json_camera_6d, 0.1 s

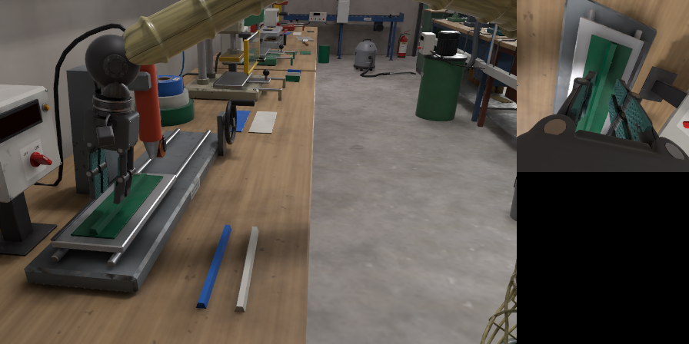R -274 29 792, -15 92 37, -98 -18 6, 32. Camera 1327, 1 -91 -41
{"arm": {"position": [-0.274, 0.029, 0.792], "rotation": [-0.126, 0.357, -0.926, -0.981, -0.183, 0.063], "gripper": 0.032}}

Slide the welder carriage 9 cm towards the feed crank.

{"arm": {"position": [-0.276, 0.047, 0.750], "rotation": [-0.123, 0.306, -0.944, -0.949, -0.315, 0.021], "gripper": 0.014}}
